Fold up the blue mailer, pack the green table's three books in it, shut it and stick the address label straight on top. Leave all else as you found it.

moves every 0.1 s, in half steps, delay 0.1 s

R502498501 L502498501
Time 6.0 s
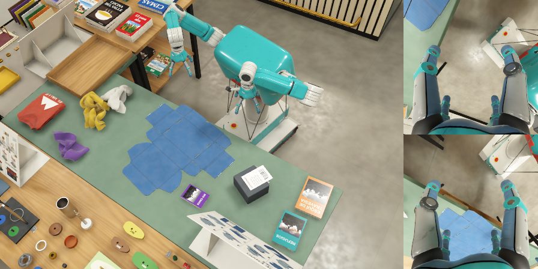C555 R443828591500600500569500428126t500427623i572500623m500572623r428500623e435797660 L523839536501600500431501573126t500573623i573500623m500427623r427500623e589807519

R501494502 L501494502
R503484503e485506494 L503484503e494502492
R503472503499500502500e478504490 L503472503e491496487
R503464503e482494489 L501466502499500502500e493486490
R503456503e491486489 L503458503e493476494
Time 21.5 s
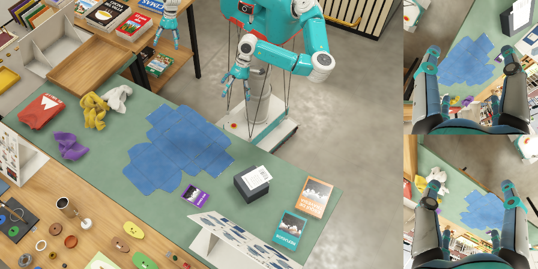C555 R429791602475594477569500427126t500427623i572500623m500572623r428500623e417758680 L508791518475594476569500428126t500573623i573500623m500427623r427500623e589757511

B501500504
B504500513
B509500527
R502498499 L502498499 B513501540
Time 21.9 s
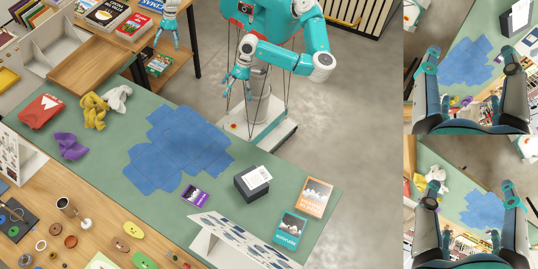C555 R429790598476594476570500429126t500427623i572500623m500572623r428500623e416758678 L510791517476594476571500429126t500573623i573500623m500427623r427500623e590757511

L503498497 B516502550
R501498496500498500500 B519504557
L502498501 B522506562
B524509559
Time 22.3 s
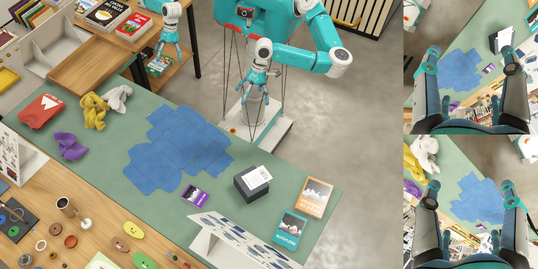C555 R434790572481594472583500444126t500427623i572500623m500572623r428500623e407758652 L529791507481594472582500443126t500573623i573500623m500427623r427500623e606757516

B525511554
B525512553
B525514551
B523517546
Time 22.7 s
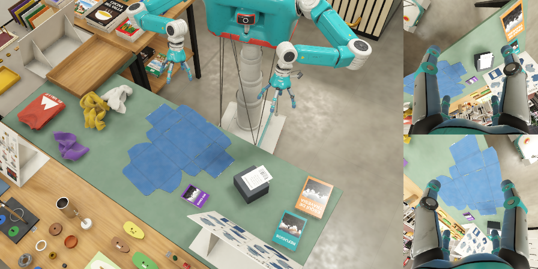C555 R445790541488594468593500464126t500427623i572500623m500572623r428500623e401758611 L552791499488594468593500464126t500573623i573500623m500427623r427500623e626757526

R502498501 B521519540
B519521531
B517523520
B514524509
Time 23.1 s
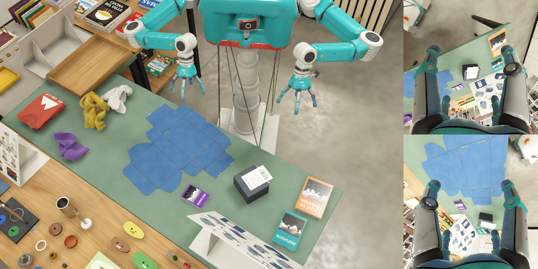C555 R458791518494594466598500481126t500427623i572500623m500572623r428500623e402758578 L571791496493594466598500481126t500573623i573500623m500427623r427500623e640757537

R499496504 L499496502 B510526497
R498496506500502500500 L497496503 B507526486
B507526481
B510526473
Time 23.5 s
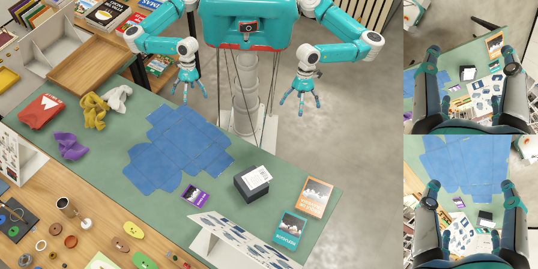C555 R459791515494594467598500482126t500427623i572500623m500572623r428500623e403758570 L572791494494594466598500482126t500573623i573500623m500427623r427500623e641757537

B515525456
R499500498 L499500496 B519524434
L494498498500502500500 B522523418
R497498503 B525520408
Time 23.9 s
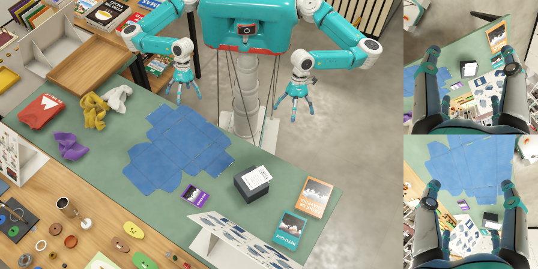C555 R451791515491594467597500475126t500427623i572500623m500572623r428500623e400758573 L562791485491594467597500475126t500573623i573500623m500427623r427500623e636757526

R499496502 L498498499 B527518403
R498498501 B529515397
B530513395
B530510397
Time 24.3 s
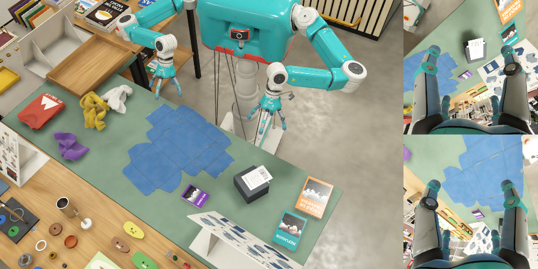C555 R430790524485594470589500455126t500427623i572500623m500572623r428500623e392758590 L533791472484594469589500455126t500573623i573500623m500427623r427500623e614757497

B528507402
B526504409
B524501424
R500498500 B520499441
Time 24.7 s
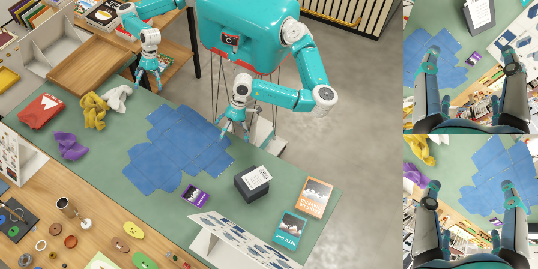C555 R410791538478594474577500436126t500427623i572500623m500572623r428500623e389758612 L498791464478594474577500436126t500573623i573500623m500427623r427500623e583757469

B515497458
L506496502 B509496476
R504494501
R506494502 L509494505500498500500
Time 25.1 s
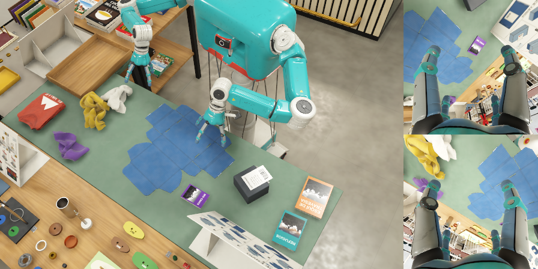C555 R401791546476594477569500428126t500427623i572500623m500572623r428500623e389758624 L481791462475594476569500428126t500573623i573500623m500427623r427500623e563757457

hold
L500498500500500500500
hold
hold
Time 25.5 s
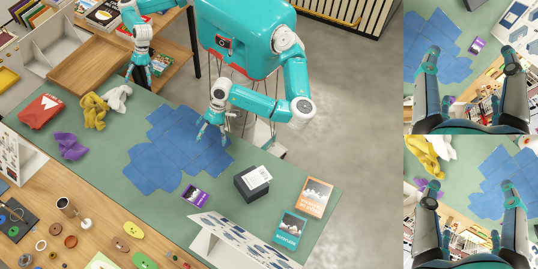C555 R402791545476594477569500428126t500427623i572500623m500572623r428500623e389758623 L481791462476594476570500428126t500573623i573500623m500427623r427500623e563757457

hold
hold
hold
B500500500
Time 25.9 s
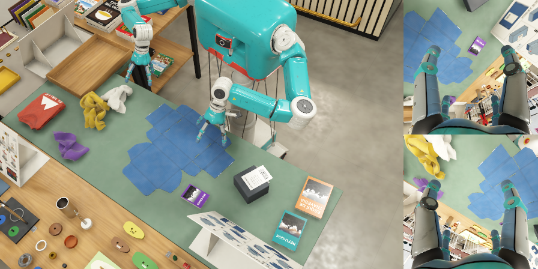C555 R402790545476594476569500428126t500427623i572500623m500572623r428500623e389758623 L482791463476594476570500428126t500573623i573500623m500427623r427500623e563757457

Li502500499r498500499
Li508500496r492500496
Li514500492r486500492
Li516500490r484500490
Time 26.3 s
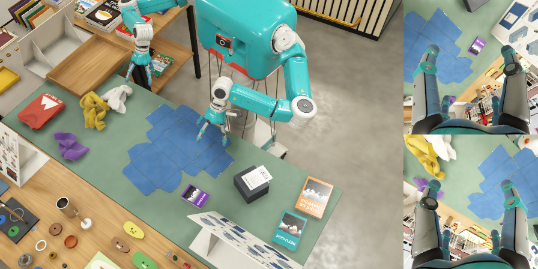C555 R402790546475594476569500428126t500427623i572500623m500572623r428500623e389758624 L482791463476594476570500428126t500573623i576500621m500427623r424500621e563757457

Li517500489r483500489
hold
Li508500494r492500494
hold
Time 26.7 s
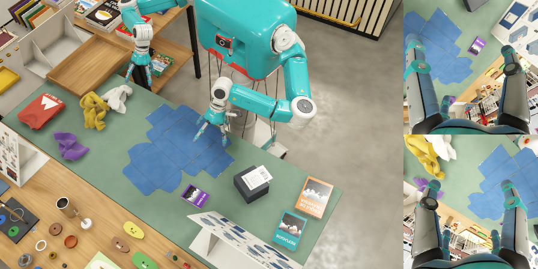C555 R402790545476594476569500428126t500427623i572500623m500572623r428500623e389758623 L482791463476594476570500428126t500573623i595500610m500427623r405500610e563757457

hold
Ri502500499r498500499
Ri509500496r491500496 Li502500498r498500498
Ri512500494r488500494
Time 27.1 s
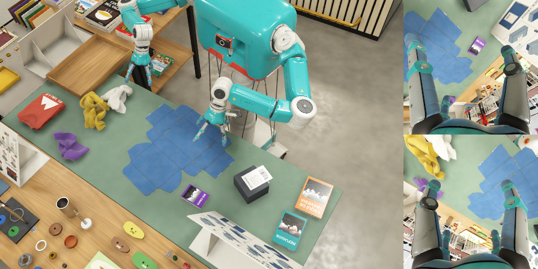C555 R402790545476594476569500428126t500427623i573500623m500572623r427500623e389758623 L482791463476594476570500428126t500573623i595500610m500427623r405500610e563757457

Ri520500488r480500488
hold
Ri513500491r487500491
hold
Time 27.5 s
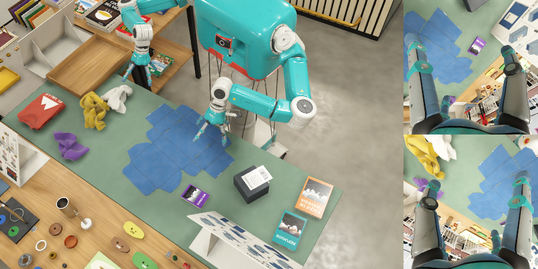C555 R402791545476594476569500428126t500427623i592500612m500572623r408500612e389758623 L482791463476594476570500428126t500573623i595500610m500427623r405500610e563757457

hold
R502500501t500501500m500499500 L499500502t500499500i502500498m500501500r498500498
R501516498501500498500t500502501m500497501 L498516501502500499500t500497501m500504502r499500499
R499532496502500494500t500508503i500500499m500488504r500500499 L493532502505500497500t500492503i500500499m500512504r500500499
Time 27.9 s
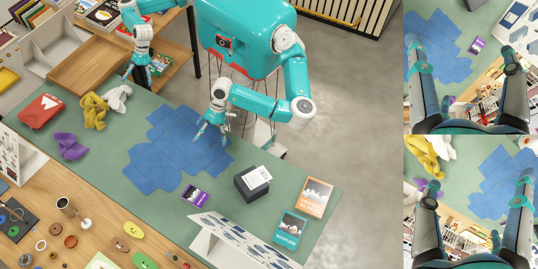C555 R402791545476594476569500428126t500428623i595500610m500572623r406500610e389758623 L482791463476594476570500428126t500572623i595500610m500428623r405500610e563757457

R498540493504500495500t500505500i502500498m500496500r498500498 L489540503505500497500t500495500i502500498m500504500r498500498
R498540493504498495500t500503499 L489542503505500497500
R498540493502498494500t500500498m500501498 L489542503507500498500m500498497
R498540493502500494500t500502499m500499498 L489542503507502498500t500498499m500501498
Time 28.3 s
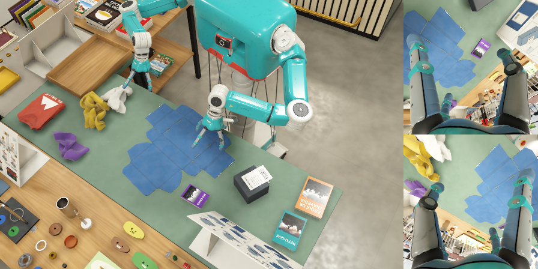C555 R401800543480596478570499428119t500433624i594500611m500566624r406500611e389763623 L479801463478596481570501428119t500566624i594500611m500434624r406500611e561762457

R500540494502500494500t500503500m500497499 L491540504504502499500t500497499m500503499
R500540494502500494500t500504500m500493500 L491540504504500499500t500496500m500504500
R498540493502500494500t500504500m500496500 L489540503505500497500t500496500m500505500
R498538493502500494500t500507500m500495500 L489540501505500497500t500493500m500505500
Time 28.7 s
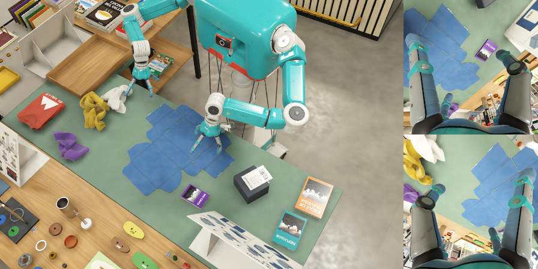C555 R401810542484597480570496428112t500437623i594500610m500562623r406500610e391768622 L477810464479597485569504428113t500563623i594500611m500437623r406500611e559767458

R498540493502498494500t500508500m500496500 L489542503507500498500t500492500m500505500
R500540494502498494500t500509500m500496500 L491540504507500498500t500491500m500505500
R500540494504500495500t500507500m500495500 L491540504505500497500m500505500
R498540493504500495500t500506500m500492500 L489540503505500497500t500494500m500509500
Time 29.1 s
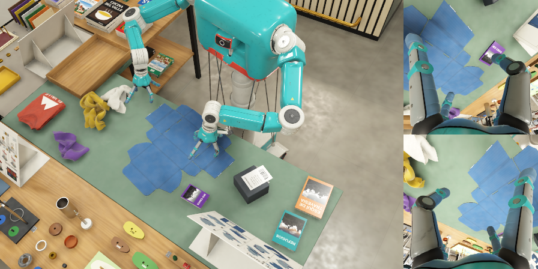C555 R400819540489598482570494429098t500446623i594500610m500557623r406500610e392772621 L474820464481598490569505428098t500554623i594500610m500443623r406500610e556772460

R498538493502500494500t500505500m500496500 L489540503505500497500t500495500m500505500
R498540493502500494500t500506500m500492500 L491540502505500497500t500494500m500505500
R500540494502500494500t500505500m500495500 L491540504504500499500t500495500m500505500
R500538494502500494500t500506499m500492500 L491542504506500500500t500494499m500505500
